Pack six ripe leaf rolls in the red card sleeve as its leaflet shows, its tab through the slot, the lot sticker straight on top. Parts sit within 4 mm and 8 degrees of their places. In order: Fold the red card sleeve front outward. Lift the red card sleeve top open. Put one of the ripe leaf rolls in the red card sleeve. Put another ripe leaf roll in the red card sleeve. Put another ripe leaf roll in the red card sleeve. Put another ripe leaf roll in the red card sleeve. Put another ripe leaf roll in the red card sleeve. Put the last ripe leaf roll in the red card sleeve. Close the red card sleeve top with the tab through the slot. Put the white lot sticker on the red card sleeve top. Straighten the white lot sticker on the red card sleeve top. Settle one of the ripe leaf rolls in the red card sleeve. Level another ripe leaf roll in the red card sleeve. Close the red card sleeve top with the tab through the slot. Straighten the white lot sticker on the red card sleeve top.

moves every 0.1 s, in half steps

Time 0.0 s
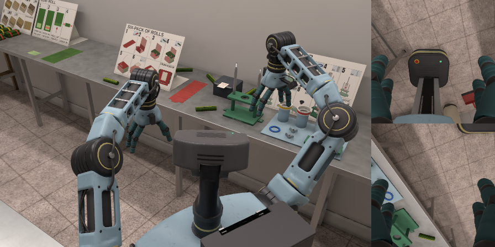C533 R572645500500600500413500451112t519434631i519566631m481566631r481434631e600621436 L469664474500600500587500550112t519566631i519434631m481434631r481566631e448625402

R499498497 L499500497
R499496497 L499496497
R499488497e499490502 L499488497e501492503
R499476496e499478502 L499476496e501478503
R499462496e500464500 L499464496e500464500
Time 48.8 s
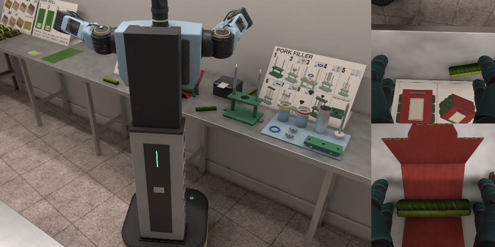C533 R497710650493599489416500554112t519434631i519566631m481566631r481434631e560611632 L441695646514597522416500554112t519566631i519434631m481433631r481566631e364611624

R501474498e501482498
R501450496e506466494
R511428487500496500500
R522422472500492500500
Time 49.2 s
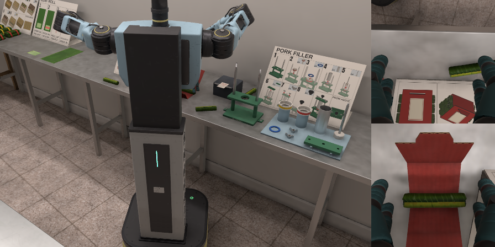C533 R498702649493599489415500553112t519434631i519566631m481566631r481434631e561607631 L441695646514597521416500554112t519566631i519434631m481433631r481566631e364611624

R543426447500486500500
R564432424500480500500
R575438409498476499500
R581440403498474499500e596484421
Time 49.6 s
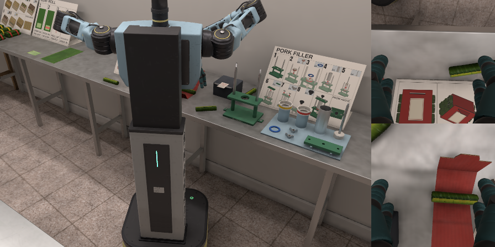C533 R508691638494599489410499544112t519434631i519566631m481566631r481434631e572599623 L441695646514597522416500554112t519566631i519434631m481433631r481566631e364611624

R582442401498474499500e601498407
R576446405498474499500e599516400
R555460430498480499500e568522424
hold
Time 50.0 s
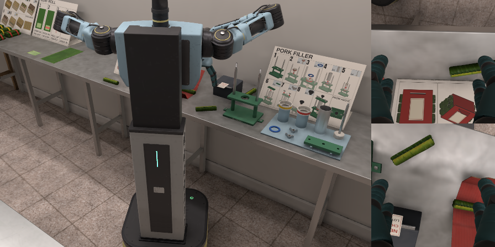C533 R519683624494599489405498532112t519434631i519566631m481566631r481434631e588600608 L442695645514597522416500554112t519566631i519434631m481433631r481566631e364612624

R511492485
hold
hold
hold
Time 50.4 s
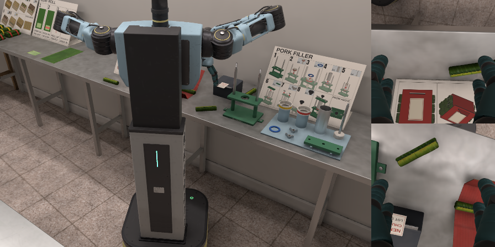C533 R520682624495599487405499531112t519434631i519566631m481566631r481434631e590601606 L441695646514597521416500554112t519566631i519434631m481433631r481566631e364612624

B501503501
B505511504
B511523508
B517535512
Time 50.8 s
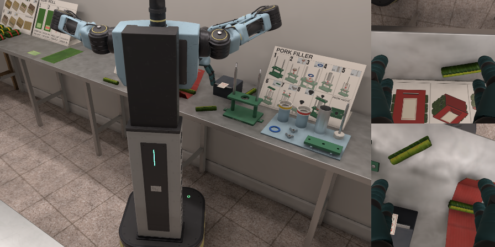C533 R514682627495599488404499529112t519434631i519566631m481566631r481434631e585601610 L435694648513597522415499553112t519566631i519434631m481433631r481566631e359612625

R490500503499500497500 B521545516
B524552518
B526557520
B527560521
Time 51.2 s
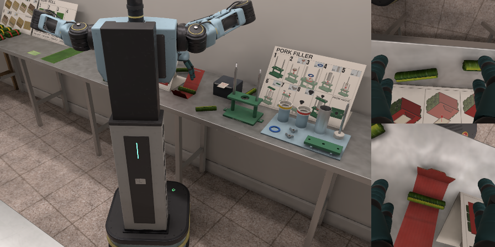C533 R488682641497599487403500524112t519434631i519566631m481566631r481434631e562601627 L408695658512597522412500548112t519566631i519434631m481433631r481566631e336612630

B527559521
L499500497 B525555519
R499498497 B522548517
B518539514
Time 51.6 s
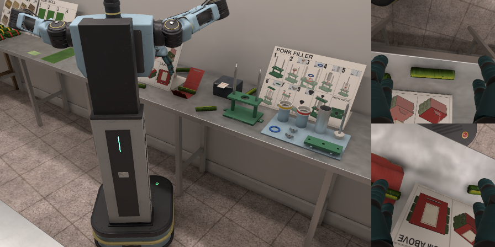C533 R461682654498599486402500519112t519434631i519566631m481566631r481434631e536601644 L381695667512597523410501543112t519566631i519434631m481433631r481566631e310612635

B514528510
B508516506
hold
hold
